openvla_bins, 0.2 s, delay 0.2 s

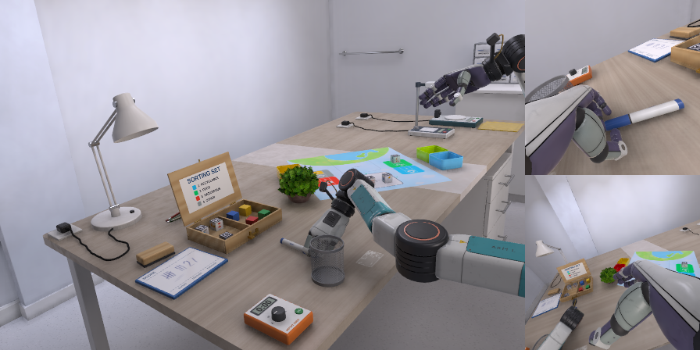R 470 -202 1118, -69 72 -7, -35 -24 91, 93, tips 15 -10 122, 21 103 119, 4 105 123, -13 105 119, -28 101 98. L 137 215 1128, -21 87 44, 60 -24 76, 13, tips 17 -25 104, 17 -70 105, 6 -37 87, -9 -32 78, -18 -32 71. Camera 585, -8 -94 -32

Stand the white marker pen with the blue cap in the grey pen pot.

128 128 128 128 128 128 255 128 128 128 128 128 128 128 128 128 128 128 128 128 128 128 128 129 128 128 128 128 38 128 128 128 128 128 128 128 128 128 128 128 128 128 128 128
